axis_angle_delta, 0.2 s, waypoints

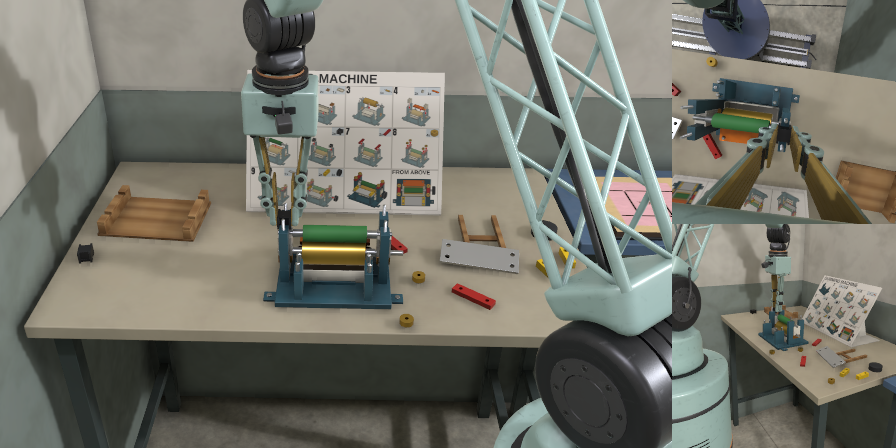R 427 -547 965, 1 0 -100, 100 0 1, 24. Base. Camera 319 509 1627, 1 -84 -55, -100 -2 1

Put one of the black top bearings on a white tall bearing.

position: 0.0 0.0 -1.0; rotation: -0.99 -0.07 -0.13 0.2; gripper: 1.4
base: 0.0 0.0 0.0
